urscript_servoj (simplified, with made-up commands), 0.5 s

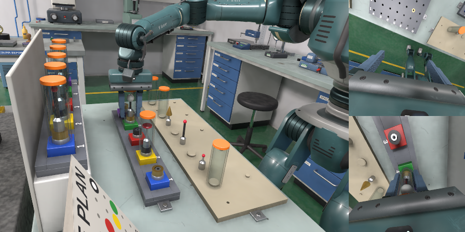R joints 86 42 -101 70 -88 76 130, 556 -298 917, 0 0 -100, 98 -21 0, 34. L joints -26 130 41 117 126 -82 47, 366 252 1160, 1 0 -100, 0 -100 0, 110. Torso joints 441. Base. Camera 794 304 1213, -49 -76 -42, -86 51 8
right: servoj([1.4977, 0.7269, -1.7626, 1.2178, -1.5320, 1.3254, 2.2727])
right: rq_move(176)
left: servoj([-0.4465, 2.2729, 0.7185, 2.0346, 2.1948, -1.4241, 0.8183])
left: rq_move(0)
set_torso([0.441])
set_base([0.000, 0.000, 0.0000])

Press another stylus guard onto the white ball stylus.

right: servoj([1.5014, 0.7310, -1.7653, 1.2320, -1.5347, 1.3310, 2.2828])
right: rq_move(185)
left: servoj([-0.4460, 2.2756, 0.7210, 2.0283, 2.1991, -1.4287, 0.8153])
set_torso([0.439])
set_base([0.000, 0.000, 0.0005])
